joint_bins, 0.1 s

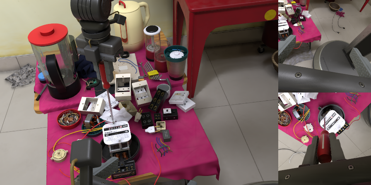R joints 16 21 2 67 -75 -70 7, 451 -383 288, 0 0 -100, -86 52 -1, 20. L joints 59 28 -103 85 -37 32 -154, 369 45 428, -45 -74 -49, -87 50 5, 110. Torso joints 772. Camera 371 296 808, -1 -75 -66, -99 8 -9

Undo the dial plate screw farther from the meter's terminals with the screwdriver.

132 135 112 127 129 140 94 0 128 128 128 128 128 128 128 255 128
